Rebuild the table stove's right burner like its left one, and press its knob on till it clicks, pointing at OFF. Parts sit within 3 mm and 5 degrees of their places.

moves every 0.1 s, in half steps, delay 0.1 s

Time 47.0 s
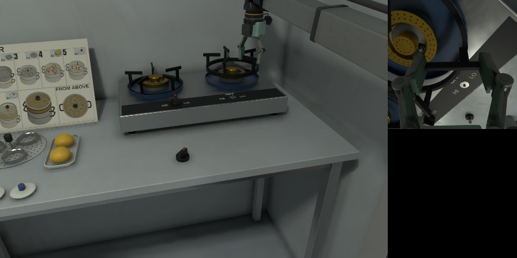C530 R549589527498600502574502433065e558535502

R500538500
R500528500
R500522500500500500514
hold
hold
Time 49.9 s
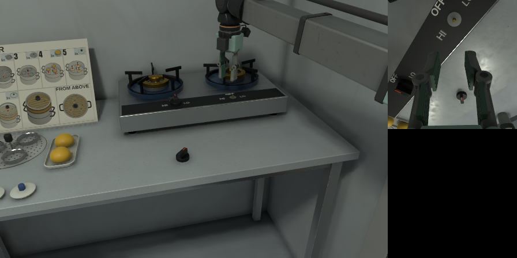C530 R525590492499600501578502437032e537536469

R420542377498494499500
R419546379498494499500
R419548379498494499500
R421550380498494499500
R422552381498494499500
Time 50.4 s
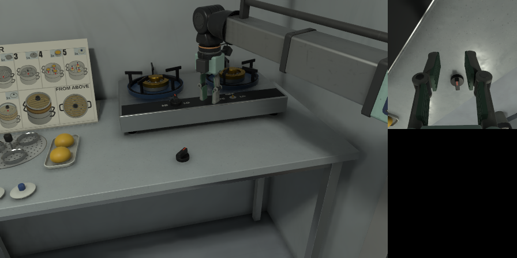C530 R509599468500600501580501441032e523544447

R422554381
R425556384500496500500
R427554390500496500500
R440546408
R454536429
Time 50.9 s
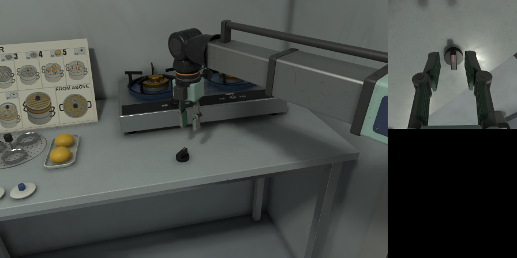C530 R492610443500600501582500443032e510553426

R472522458499498502500
R486512479
hold
hold
hold
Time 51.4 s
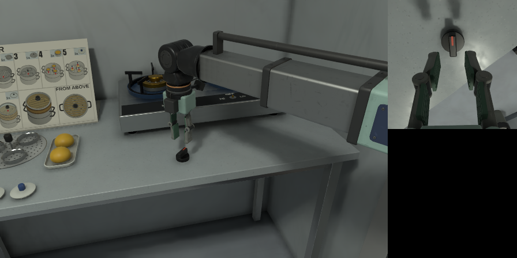C530 R487614436500600501583500444032e505557419

hold
R500516500
R501532498498498499500
R501548498
R500552500
R500548500
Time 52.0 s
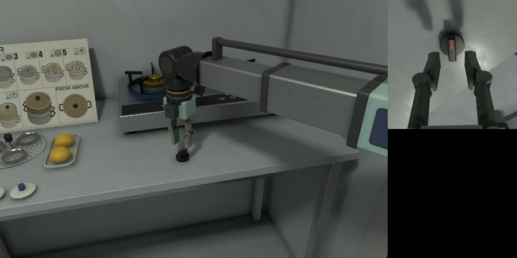C530 R488618436500600500583500445032e505560419

R500540500
R500530500
R500522500
R500516500
hold
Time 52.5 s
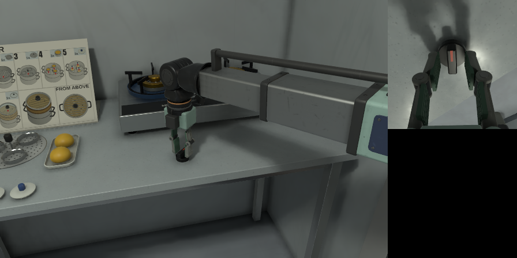C530 R488626436500600500584500445032e505567419

hold
R500500500500500500468
hold
hold
hold
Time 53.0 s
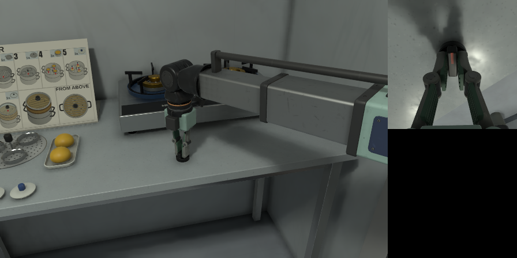C530 R488626436500600500584500445011e505568419

hold
hold
R500480500
R501458503500498500500
R509430514500492500500
R521414529500484500500
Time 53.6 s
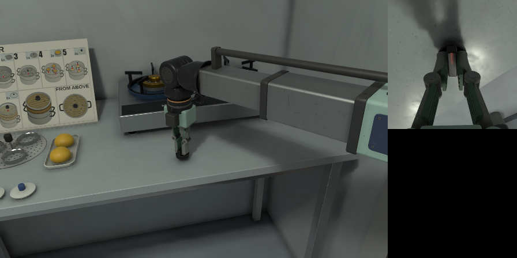C530 R488623436500600500584500446011e505566419

R538408556500476500500
R556414579500468500500
R568426599500462500500
R574438609500458500500
R580452614500454500500
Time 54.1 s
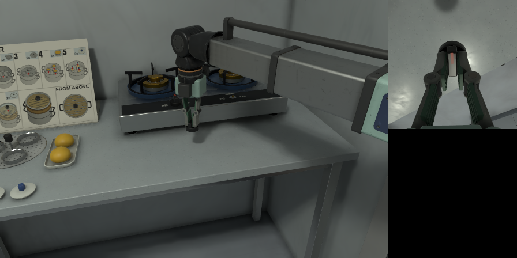C530 R496606449500600500593500462011e512552428

R583460618500452500500
R584466620501452498500
R584470620501454498500
R583478622501454498500
R584486620500456500500
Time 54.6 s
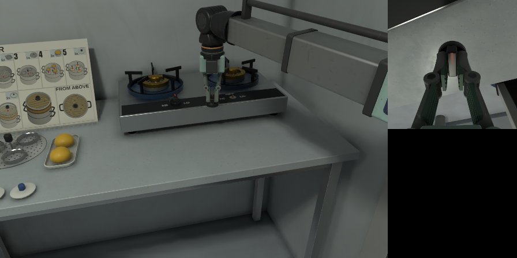C530 R513599472500600500600500493011e525544449

R582500619500460500500
R577512612500464500500
R565518592501474498500
R549520571501482498500
R530514543
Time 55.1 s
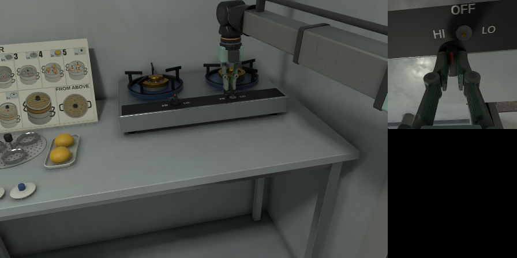C530 R528600493500600499599500517011e538544470

R516508522500494500500
hold
hold
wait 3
R500506500502500501500
R500510500
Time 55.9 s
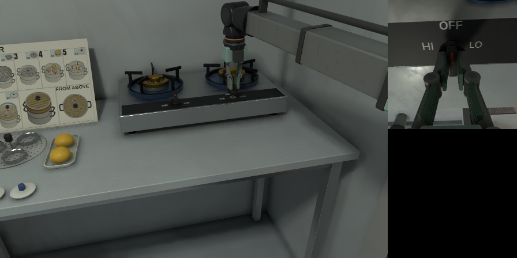C530 R530601497500600499598500521011e541546475

R500514500
R500516500
R500516500
R500518500
R500520500
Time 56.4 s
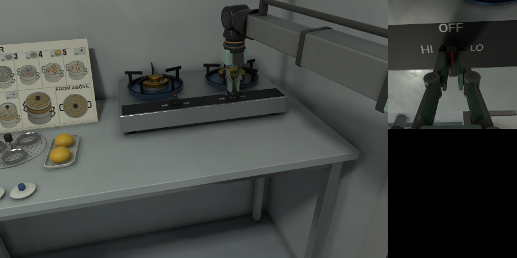C530 R530603497500600500598500521011e541548475

R500524500
R500524500
R500526500
hold
hold
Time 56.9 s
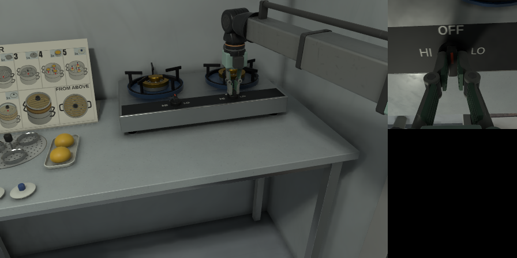C530 R530606497500600501598500521011e541550475

R500516500
R500506500
R500498500
R500492500
hold
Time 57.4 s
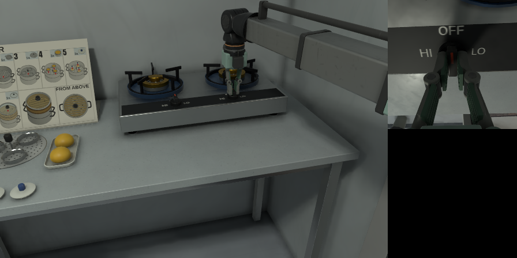C530 R530606497500600500598500521011e541550475

hold
hold
R500494500
R500498500500500500517
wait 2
R500502500
